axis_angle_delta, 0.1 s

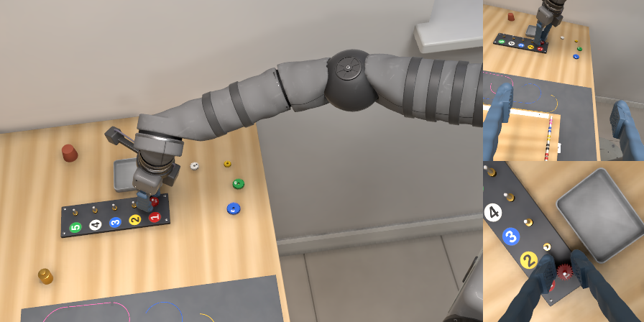R 704 61 29, 25 6 -97, 24 -97 0, 20. L 366 318 261, 50 -66 -56, -77 -63 5, 124. Camera 115 507 1193, 34 -44 -83, -83 -56 -4

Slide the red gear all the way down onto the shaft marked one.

right position: 0.0 0.0 -0.2; rotation: -0.53 -0.84 0.13 0.1; gripper: 3.2
left position: 0.0 0.0 0.0
